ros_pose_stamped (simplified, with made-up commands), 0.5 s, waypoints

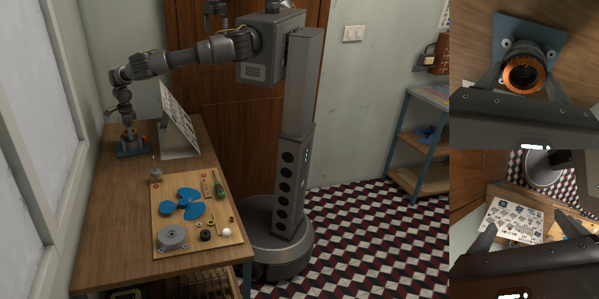R 312 45 533, -1 0 -100, -97 24 1, 110. L 591 423 87, 0 0 -100, 79 -61 0, 80. Base. Camera -556 1379 842, 45 -73 -52, -85 -52 -2
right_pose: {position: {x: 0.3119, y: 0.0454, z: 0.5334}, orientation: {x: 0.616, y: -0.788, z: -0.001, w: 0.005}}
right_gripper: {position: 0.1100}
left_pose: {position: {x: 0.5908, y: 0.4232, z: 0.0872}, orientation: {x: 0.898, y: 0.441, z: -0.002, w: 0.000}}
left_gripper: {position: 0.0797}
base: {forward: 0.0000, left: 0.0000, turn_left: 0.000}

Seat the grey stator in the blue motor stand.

right_pose: {position: {x: 0.3107, y: 0.0449, z: 0.5337}, orientation: {x: 0.616, y: -0.788, z: -0.001, w: 0.005}}
left_pose: {position: {x: 0.5904, y: 0.4231, z: 0.0796}, orientation: {x: 0.898, y: 0.441, z: -0.001, w: 0.000}}
left_gripper: {position: 0.0597}
